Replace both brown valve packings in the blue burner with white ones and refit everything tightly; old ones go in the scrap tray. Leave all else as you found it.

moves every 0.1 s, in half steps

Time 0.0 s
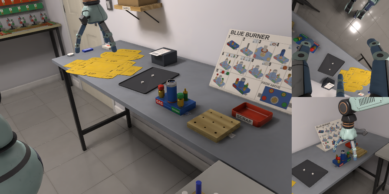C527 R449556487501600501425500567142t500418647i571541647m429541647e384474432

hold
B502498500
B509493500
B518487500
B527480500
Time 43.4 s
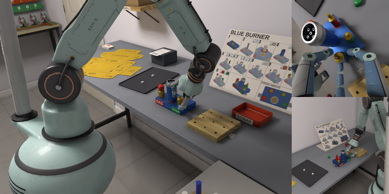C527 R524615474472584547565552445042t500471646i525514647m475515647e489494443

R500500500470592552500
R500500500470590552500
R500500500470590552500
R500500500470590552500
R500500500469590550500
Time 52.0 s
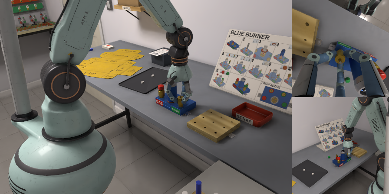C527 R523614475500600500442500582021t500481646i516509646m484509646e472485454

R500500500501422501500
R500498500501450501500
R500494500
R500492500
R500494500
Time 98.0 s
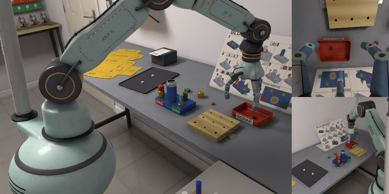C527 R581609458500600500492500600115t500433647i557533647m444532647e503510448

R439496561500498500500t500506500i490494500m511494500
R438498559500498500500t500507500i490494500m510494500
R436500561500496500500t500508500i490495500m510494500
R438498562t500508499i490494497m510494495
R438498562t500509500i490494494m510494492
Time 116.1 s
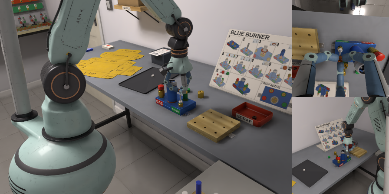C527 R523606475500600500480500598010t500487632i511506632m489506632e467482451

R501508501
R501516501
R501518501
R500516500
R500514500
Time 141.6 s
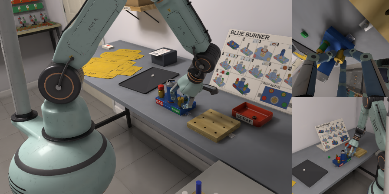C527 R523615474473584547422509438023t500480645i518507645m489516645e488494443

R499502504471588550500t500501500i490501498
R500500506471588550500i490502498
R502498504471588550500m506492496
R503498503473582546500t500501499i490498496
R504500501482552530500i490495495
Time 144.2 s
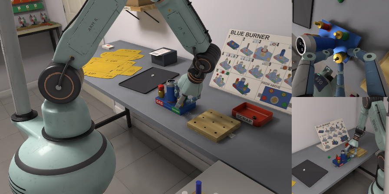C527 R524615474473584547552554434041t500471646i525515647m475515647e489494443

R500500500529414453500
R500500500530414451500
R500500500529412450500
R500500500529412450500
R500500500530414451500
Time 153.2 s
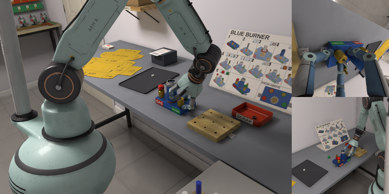C527 R524615474472584547470446579041t500472646i525514647m475514646e489494443

R500500500501498499500t500499500
hold
hold
R499500501499502501500t500504500i495497500m504498500
R500500503499504501500
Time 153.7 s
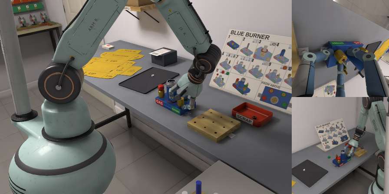C527 R524615474472584547471446579038t500472647i523513647m477514646e489494443

R500500503497510506500t500499500i495497500m504498500
R497502503495516509500t500499500i495497500m504498500
R497502503489530517500i499500499m504498500
R499500501486546526500i500500499m504497500
R499500501480564536500m504497500
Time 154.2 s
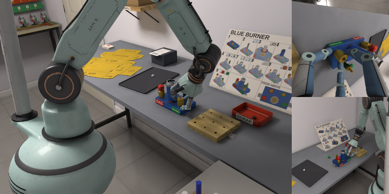C527 R524615474473584547502451587036t500467648i522511647m482510647e489494443

R497500503474580547500t500503499m504497500
R496500504471588550500m504498500
R499502501471588550500t500504499i496499499m503498499
R500502500471588550500t500506498i493496497m507496496
R499502499471586550500t500507498i492496497m508493495
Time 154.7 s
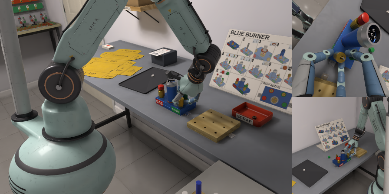C527 R524616475472584547580493560028t500474646i518510646m486512646e489494443

R499500499471586550500
R496500499471588550500t500502499
R496502499471588550500
R494502500470588552500m504491497
R493500502470588552500
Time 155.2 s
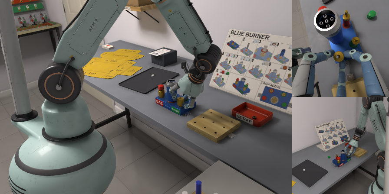C527 R524616474473584547589541479025t500475645i515509645m488514645e489494443

R494500503471588550500t500503499i497498499m502490498
R494502503471586550500i498498499m502489498
R496500504471588550500i499498499m502488497
R496500504471586550500m502487497
R496500504471588550500
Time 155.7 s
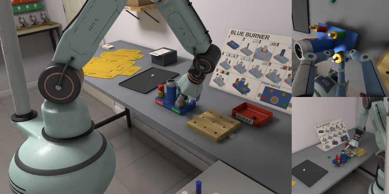C527 R524616474472584547520553417025t500475645i516509644m485512646e489494443

R497500506471586550500i499498500m505490497
R497502506471586550500t500502499
R499502504471588550500i495500499m508494496
R499502504471588550500i494500499
R499502504471588550500i493500498m508494496
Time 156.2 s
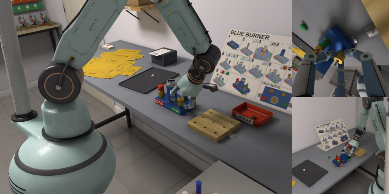C527 R523616474472584547434519428026t500477644i519506645m484511647e489494443

R500500503471588550500
R502500504470586549500
R502500504471588550500
R503498503473586549500
R503498500473580546500
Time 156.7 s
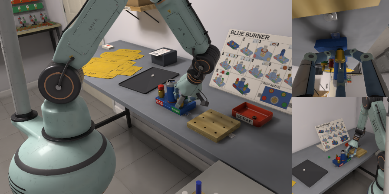C527 R523616475472584547405468500025t500477644i518508645m484511647e489494443

R503498500482552530500
hold
R504500498
Ri495498498
Ri496498499m505495497
R504498498501498499500i499499500m502498499
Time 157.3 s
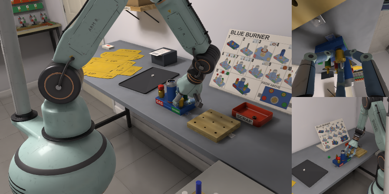C527 R523616475472584547409461516025t500477644i517509645m485511647e489494444

R504498496501496496500t500499500i501500500m499501500
R504500496504490493500t500496500i503501500m497502500
R503500497507484490500i503501499
R503500497510470484500t500501500
R501500499515454476500i501501500
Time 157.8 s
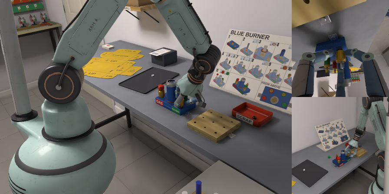C527 R524616474472584547405467502032t500474644i520510645m480513648e489494443

R500500500522436463500
R500500500527422454500
R500500500530414451500m502499499
R500500500530412451500
R500500500529412450500
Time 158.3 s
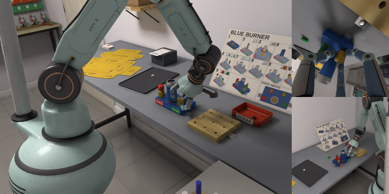C527 R524616474472584547420507441031t500476644i521511645m481513647e489494443

R500500500530412448500m501500500
R500500500530412451500m500500499
R500500500529410450500i501501500m499501500
R500500500529412450500t500498501i502502501m493503500
R500500500531410450500
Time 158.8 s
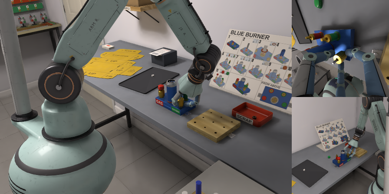C527 R524616474472584547510551414033t500476645i522511645m480514647e489494443

R501500499531412450500t500498501m495502500
R501500499530414451500t500498501i501501500m498500500
R500500500530414451500i501501500
R499500501529412450500i501501500
R500500500530410448500t500499500
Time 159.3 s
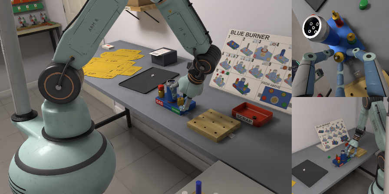C527 R524616474472584547580547463038t500473646i523513646m475514646e489494443

R500500500530412451500
R500500500530414451500
R500500500529412450500
R500500500530410448500m499502501
R500500500530412451500
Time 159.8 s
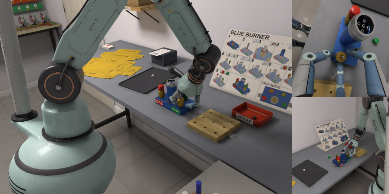C527 R524616474472584547584498554039t500472646i524513646m476514647e489494443

R500502500530412451500i501501500m499500500
R500500500529412450500t500499501i501501501
R500500500529412450500m500499500
R500500500530412448500
R500500500531410450500
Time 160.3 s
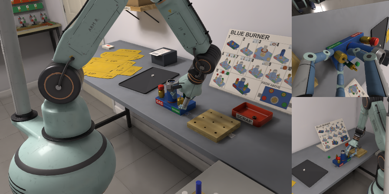C527 R524616474472584547509453588041t500473646i525514647m475514647e489494443

R501500501530410448500
R501502501530412448500t500497501
R499502501526416453500
R499500501513442466500
R499498504500474480500t500500499
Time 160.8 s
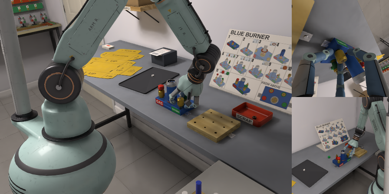C527 R524616474473585546432450553042t500471647i525514647m475514647e488494444

R497498503493492490500t500501500
R499498501491496492500
R499500501490498493500
R499500501487498493500
R499498501487500493500
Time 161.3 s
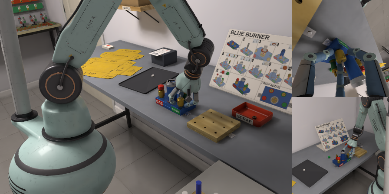C527 R523616475478590537425460553041t500472647i525514647m475514647e484491446

R499498501489500495500
R499500501490500493500
R499500501490500493500
R499500501487500493500
R500498503487500493500
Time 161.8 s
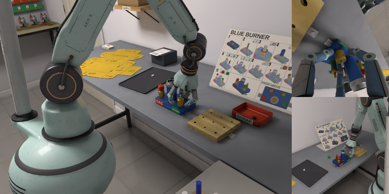C527 R523616475484595527423471557041t500472647i525514647m475514647e480489448

R500498503489500495500
R500500500490500493500
R499500501490500493500
R499498501489500495500
R499498501487500493500
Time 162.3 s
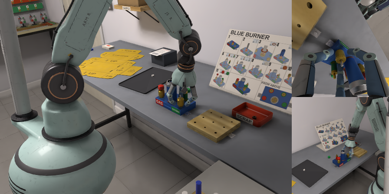C527 R523615475489598518422481559041t500472647i525514647m475514647e477487450

R499500501487500493500
R499500501489500495500
R500500503490500493500
R499500501490500493500
R499500501489500495500
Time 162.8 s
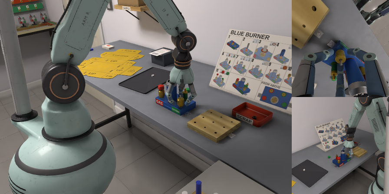C527 R523615475496600507421492561041t500472647i525514647m475514647e474486453

R499500501489500495500
R500500503490498493500
hold
R500500500497500497500
hold
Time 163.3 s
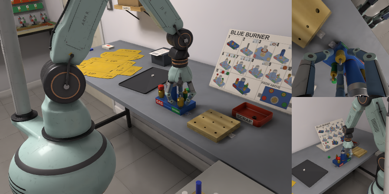C527 R523615475500600500421500561041t500472647i525514647m475514647e472486454

hold
Rt500506500i495497500m505497500
hold
R499500499t500506500i495497500m505497500
Rt500506500i495497500m505497500
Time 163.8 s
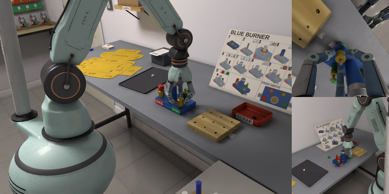C527 R523615475501600500421500561031t500477647i521512647m479512647e472486454

Rt500506500i495497500m505497500
Rt500506500i495497500m505497500
Rt500501499i495497499m501499499
R499500501t500507497i492495496m508495496
Rt500517491i480489488m521488488
Rt500527485i471483478m531483478
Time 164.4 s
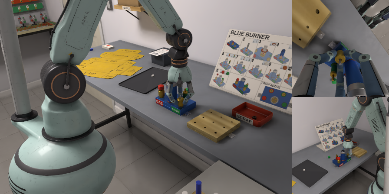C527 R523615475501600500421500561021t500481647i516509647m484509647e472486454

R500500500500502500500t500528483i469482476m532482476
R500498500500514500500
R500498500500530500500
R499498501500554500500
R499498501500574500500t500526485m530481477
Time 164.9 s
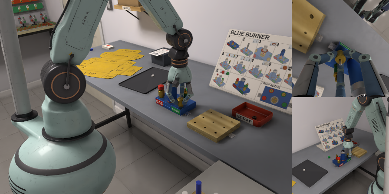C527 R523615475500600500437500577019t500483646i516508646m485510646e472486454

R499498501500582500500
R499498501500580500500
R500498500500550500500
R500498500500520500500
hold
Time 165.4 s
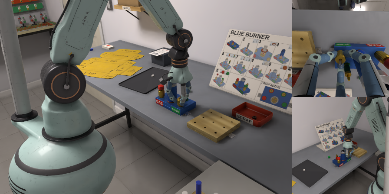C527 R523616475500600500484500599019t500483646i516508646m485510646e472486454

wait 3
R499496501
Ri468484477m529480477
hold
hold
Rt500514493i483491490m516489490
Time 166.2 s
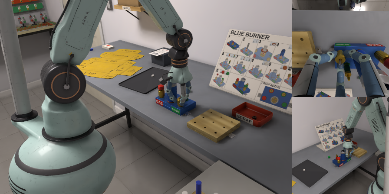C527 R523615475500600500485500599019t500483646i515509646m485509646e472486454

R499496501500498500500t500501500i500499500m501500500
Rt500498500i502501500m499501500
R499498501500496500500t500496500i503502500m497502500
R500498500500494500500t500494499i506504499m494504499
R500500500500486500500t500493499i506504500m494504499
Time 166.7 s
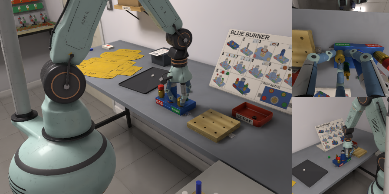C527 R523615475500600500482500598028t500477647i519510646m481511647e472485454

R499500499500456500500t500496500i504503500m496502500
R499500499501424501500
R500500500501408501500
R500502503500410500500m500504501
R500502503499442499500m499504501
